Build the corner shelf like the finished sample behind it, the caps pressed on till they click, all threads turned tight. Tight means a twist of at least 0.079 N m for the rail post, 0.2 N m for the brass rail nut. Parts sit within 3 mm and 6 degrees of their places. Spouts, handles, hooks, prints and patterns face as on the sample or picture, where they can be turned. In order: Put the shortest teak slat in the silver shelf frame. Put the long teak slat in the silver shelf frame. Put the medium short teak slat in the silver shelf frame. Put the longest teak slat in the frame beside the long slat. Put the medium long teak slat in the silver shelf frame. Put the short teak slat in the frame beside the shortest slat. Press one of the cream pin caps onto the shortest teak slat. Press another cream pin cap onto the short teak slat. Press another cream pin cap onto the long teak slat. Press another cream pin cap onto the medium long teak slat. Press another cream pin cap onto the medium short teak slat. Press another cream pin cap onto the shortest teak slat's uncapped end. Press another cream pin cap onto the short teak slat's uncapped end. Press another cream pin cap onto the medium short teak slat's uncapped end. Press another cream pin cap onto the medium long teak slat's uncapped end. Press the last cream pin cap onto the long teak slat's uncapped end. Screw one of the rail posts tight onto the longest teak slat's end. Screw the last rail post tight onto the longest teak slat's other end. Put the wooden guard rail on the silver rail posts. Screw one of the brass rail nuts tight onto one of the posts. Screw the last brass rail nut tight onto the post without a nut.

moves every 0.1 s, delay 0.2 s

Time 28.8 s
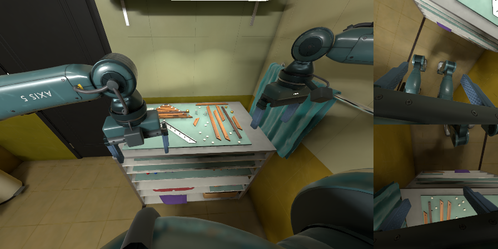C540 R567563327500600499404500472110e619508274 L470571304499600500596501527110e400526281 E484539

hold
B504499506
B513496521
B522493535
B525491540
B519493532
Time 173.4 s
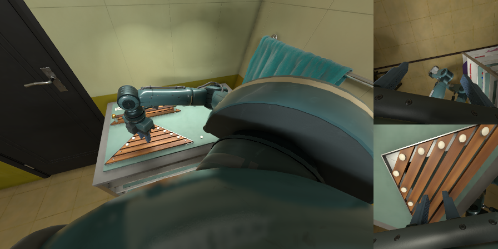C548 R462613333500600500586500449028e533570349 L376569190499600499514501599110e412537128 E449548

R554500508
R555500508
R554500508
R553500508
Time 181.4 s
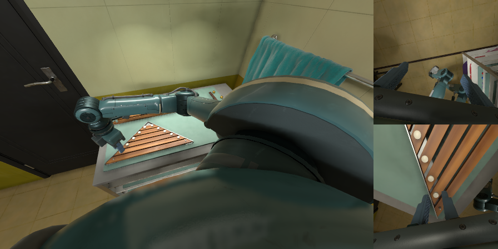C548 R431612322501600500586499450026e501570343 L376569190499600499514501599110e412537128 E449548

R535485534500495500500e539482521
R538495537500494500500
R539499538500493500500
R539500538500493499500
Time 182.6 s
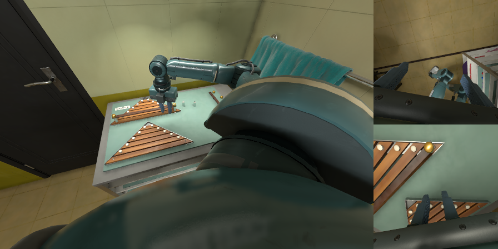C548 R481603369500600499598500480026e553553352 L376569190499600499514501599110e412537128 E449548

R539500538501492500500
R539500538500493500500
R538500538500494500500
R536501534500494500500
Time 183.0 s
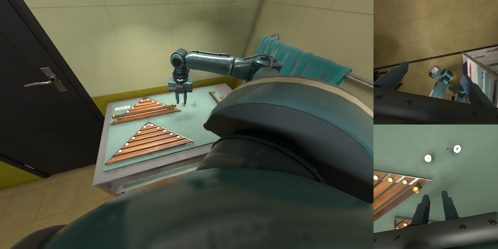C548 R499603385499600499600501491026e564548349 L376569190499600499514501599110e412537128 E449548

R532503530501495499500
R521506521
R511509511500499500500
R504506504
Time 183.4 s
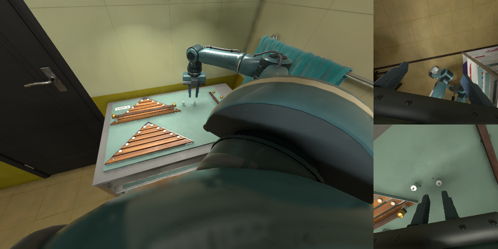C548 R512604398499600500600501498026e567546347 L376569190499600499514501599110e412537128 E449548

hold
hold
hold
hold
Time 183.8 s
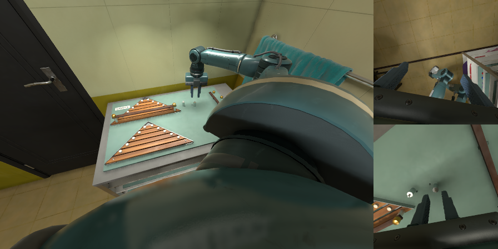C548 R513605399499600500600501498026e567546347 L376569190499600499514501599110e412537128 E449548

R500505500
R500511499
R500518499
R500522500
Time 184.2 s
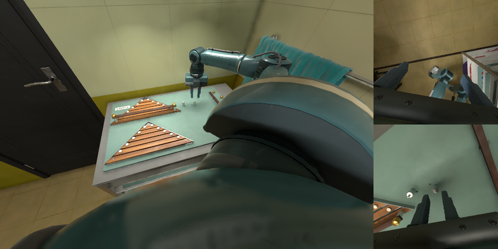C548 R513608399499600500600501498026e567547347 L376569190499600499514501599110e412537128 E449548

R500522500
R500518500
R500512500
R500507500
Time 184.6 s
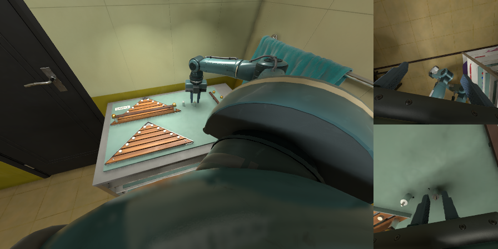C548 R513617399499600499600501498026e566549347 L376569190499600499514501599110e412537128 E449548

hold
hold
R500500500500500500474
hold
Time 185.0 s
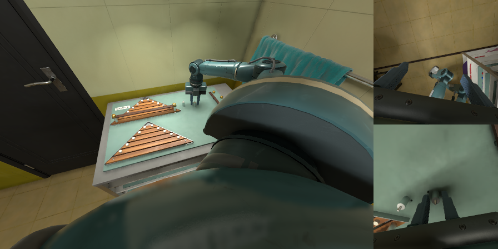C548 R513619399499600500600501498026e565550347 L376569190499600499514501599110e412537128 E449548

hold
hold
hold
hold
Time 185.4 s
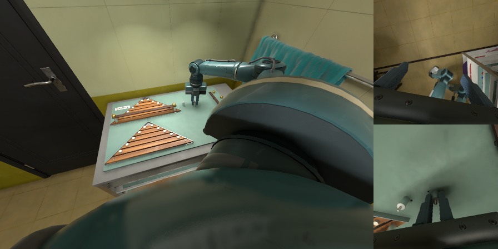C548 R513619399499600500600501498014e565550347 L376569190499600499514501599110e412537128 E449548

R500492500
R500484498500499500500
R497479484500495500500
R494479468500489500500
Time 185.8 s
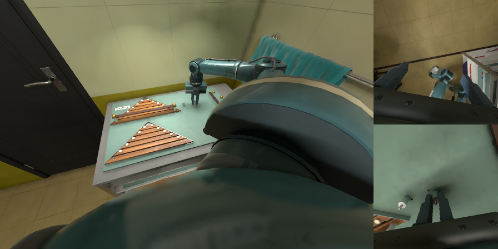C548 R513615399499600500600501499013e566549347 L376569190499600499514501599110e412537128 E449548

R492487457500481500500
R491497451499475500500
R491501448499471500500
R491500448499468500500
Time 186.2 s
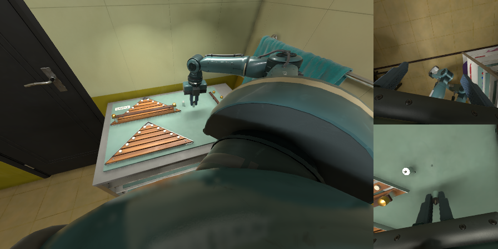C548 R510610381500600500597500526013e573543344 L376569190499600499514501599110e412537128 E449548

R491500447499466500500
R491501448500467500500
R491501449500469500500
R491500449499471500500
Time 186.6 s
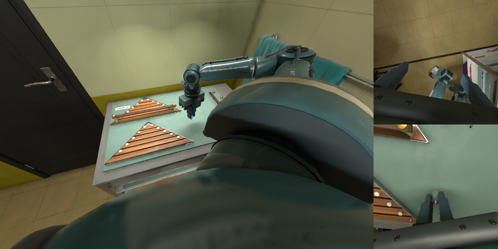C548 R506610358500600500572500569013e576539342 L376569190499600499514501599110e412537128 E449548

R491500452499475500500
R493500459500481500500
R495500471500488500500
R497500482499494500500
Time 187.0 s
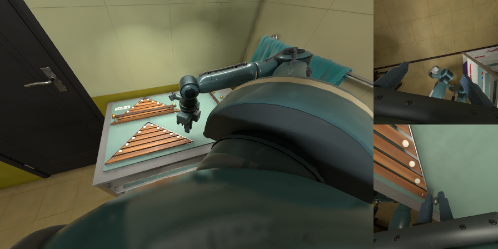C548 R502610337500600500541500591013e575542343 L376569190499600499514501599110e412537128 E449548

hold
R500500498
R500500500
hold
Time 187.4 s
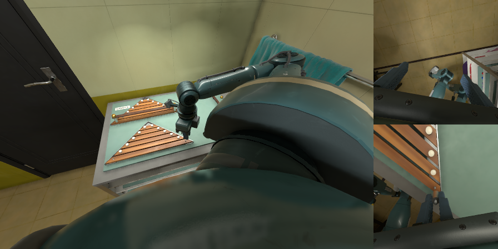C548 R501610332501600499536500593013e573544344 L376569190499600499514501599110e412537128 E449548

R499501500
R497505501
R496508502
R497509501
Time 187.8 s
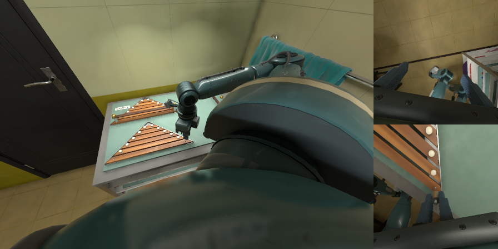C548 R500611332501600499536500593013e573544344 L376569190499600499514501599110e412537128 E449548

R498508500
R499507500
R500506501
R500504500
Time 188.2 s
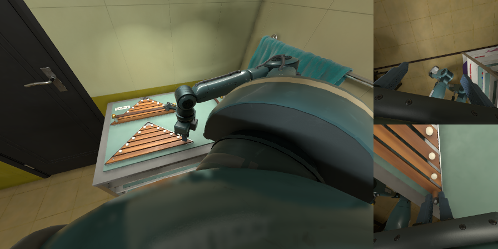C548 R499615333501600499536500593013e571546345 L376569190499600499514501599110e412537128 E449548

hold
hold
R500502500500521500500
R500502500500543500500
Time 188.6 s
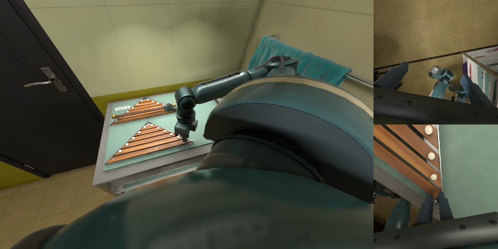C548 R499616333501600499536500593013e571547345 L376569190499600499514501599110e412537128 E449548

R500502500500551500500
R500502500500552500500e498498501
R500501500500552500500
R500501500500552500500
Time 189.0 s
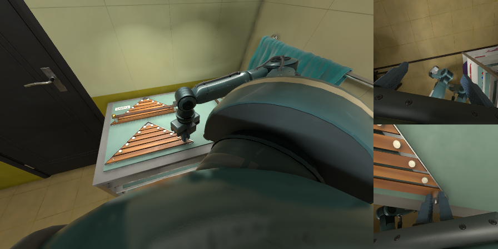C548 R499616333501600500588500547013e571546345 L376569190499600500514501599110e412537128 E449548

R500501500500552500500
R500501500500552500500
R500501500500552500500
R500501500500552500500
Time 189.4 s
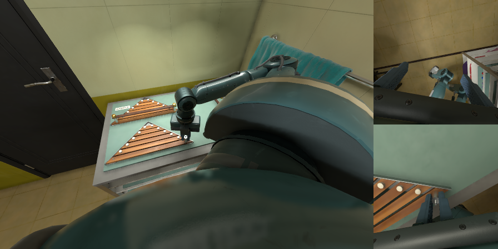C548 R499616333501600500596499471013e571547345 L376570190499600499514501599110e412537128 E449548

R500501500500552500500
R500501500500552500500
R500501500500552500500
R500501500500552500500
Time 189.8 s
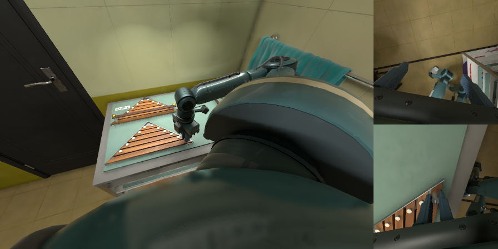C548 R499616333501600500547499412013e571547345 L376569190499600499514501599110e412537128 E449548

R500501500500552501500
R500501500500552501500
R500501500500552500500
R500501500500552501500
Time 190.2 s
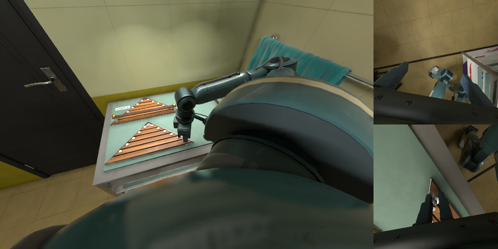C548 R500616333501600500471500404013e571547345 L376570190499600499514501599110e412537128 E449548

R500501500500552501500
R500501500500552500500
R500501500500551500500
R500501500500551500500
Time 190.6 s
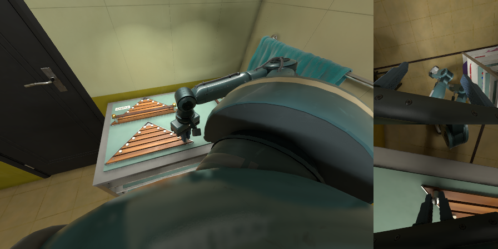C548 R500616333501600499411501454013e571548344 L376569190499600499514501599110e412537128 E449548

R500501500500552500500e500497501
R500501500500552500500
R500501500500552500500
R500501500500552500500
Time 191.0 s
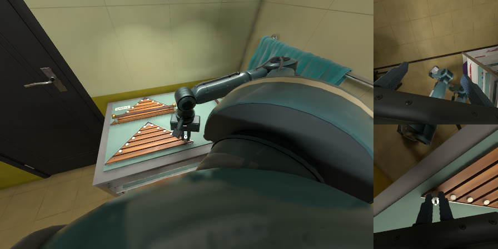C548 R499616333501600499405501530013e571547345 L376569190499600499514501599110e412538128 E449548

R500501500500552500500
R500501500500548500500
R500501500500530500500
hold
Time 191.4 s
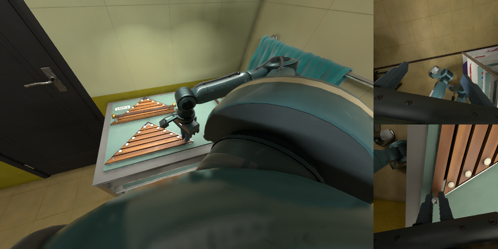C548 R499616333501600499452501588013e572547345 L376569190499600499514501599110e412537128 E449548

hold
hold
R500501500500500500510
R500501500500500500508
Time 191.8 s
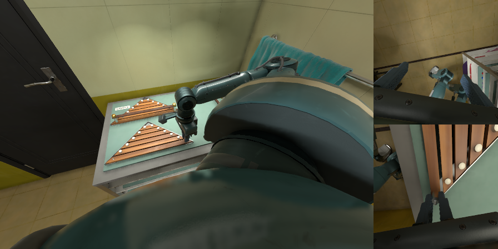C548 R499616333501600499460501592013e572547345 L376569190499600499514501599110e412537128 E449548

hold
hold
R500500500500488500500
R500500500500465500500
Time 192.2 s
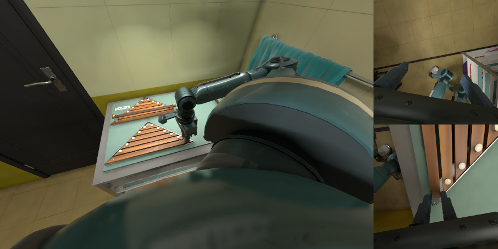C548 R499616333501600499460501592021e572547344 L376569190499600499514501599110e412537128 E449548

R500500500500450500500
R500500500500446500500
R500500500500446500500
R500500500500446500500
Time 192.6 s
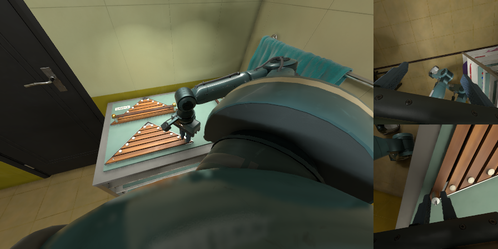C548 R499616333501600499412501548021e571547344 L376569190499600499514501599110e412537128 E449548

R500500500500445500500
R500500500500445500500
R500500500500446500500
R500500500500446500500
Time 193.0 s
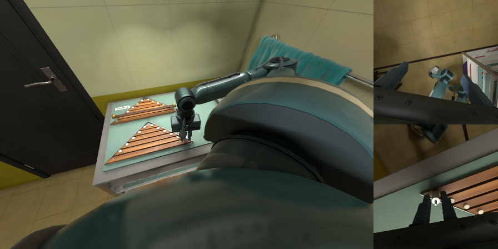C548 R499616333501600499406501467021e571547345 L376569190499600499514501599110e412537128 E449548

R500500500500445500500
R500500500500445500500
R500500500500446500500
R500500500500446500500
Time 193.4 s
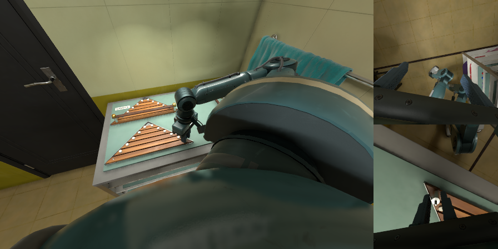C548 R499616333501600499461500408021e571547345 L376569190499600499514501599110e412537128 E449548

R500500500500445500500
R500500500500445500500
R500500500500446500500
R500500500500446500500
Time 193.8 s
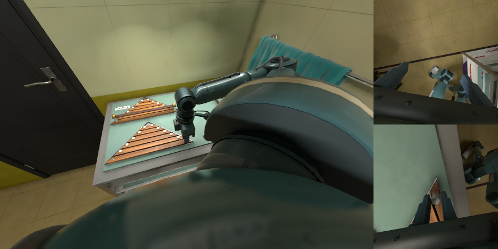C548 R499616333501600499543499410021e571547345 L376569190499600499514501599110e412537128 E449548

R500500500500445500500
R500500500500445500500
R500500500500445500500e499497501
R500500500500445500500
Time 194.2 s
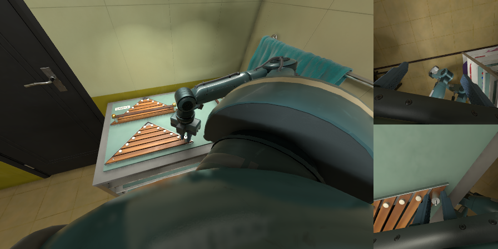C548 R499616333501600499596499471021e571547345 L376569190499600499514501599110e412537128 E449548

R500500501500446500500
R500500500500446500500
R500500500500445500500
R500500500500445500500
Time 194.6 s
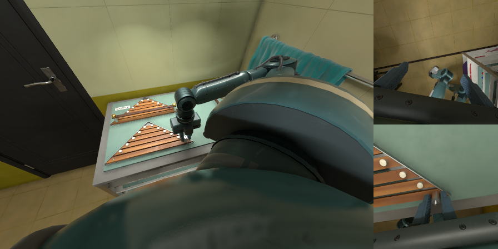C548 R499616333501600500586499551021e571547345 L376569190499600499514501599110e412537128 E449548

R500500500500445500500
R500500500500446500500
R500500500500458500500
R500500500500480500500
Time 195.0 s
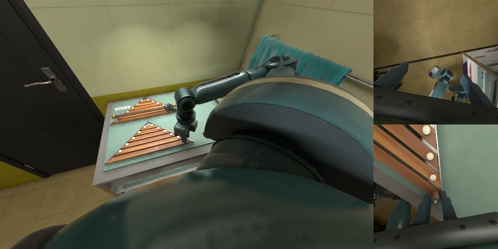C548 R499616333501600500519500598021e571547345 L376569190499600499514501599110e412537128 E449548

hold
hold
R500500500500500500492
hold
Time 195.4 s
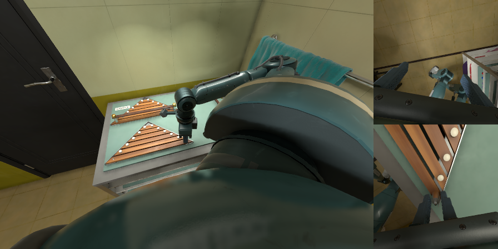C548 R499616333501600500501500600021e571547345 L376569190499600499514501599110e412537128 E449548

hold
hold
hold
hold
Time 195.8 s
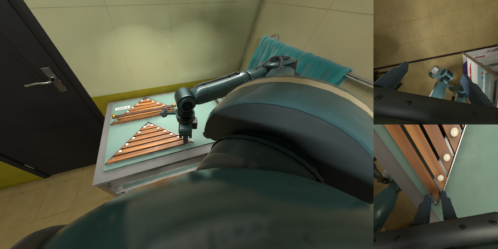C548 R499616333501600500501500600021e571547345 L376569190499600499514501599110e412537128 E449548

R500500500500500500494
hold
R500500500500500500494
hold
